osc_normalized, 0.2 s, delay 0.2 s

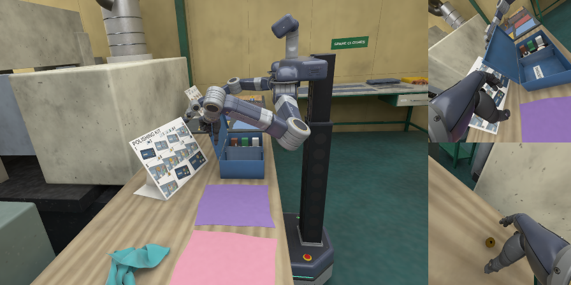R 726 -210 61, 0 0 -100, 100 6 0, 96, tips 15 -12 123, 23 106 124, 6 106 125, -10 40 66, -22 39 59. L 375 413 269, 7 -16 -98, -34 92 -18, 55, tips 15 -12 124, 24 -82 125, 6 -82 125, -10 -40 66, -21 -40 60. Base. Camera 193 1343 603, 18 -92 -35, -98 -17 -8

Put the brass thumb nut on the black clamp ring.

[0.006, 0.000, -0.004, 0.000, 0.000, 0.000, -1.00, 0.000, 0.000, 0.000, 0.000, 0.000, 0.000, 0.000, 0.000, 0.000, 0.000, 0.000, 0.000, 0.000, 0.000, 0.000, 0.004, 0.000, -0.001, 0.000, 0.004, 0.000, -0.14, 0.000, 0.000, 0.000, 0.000, 0.000, 0.000, 0.000, 0.000, 0.000, 0.000, 0.000, 0.000, 0.000, 0.000, 0.000, 0.003, 0.000, 0.000]
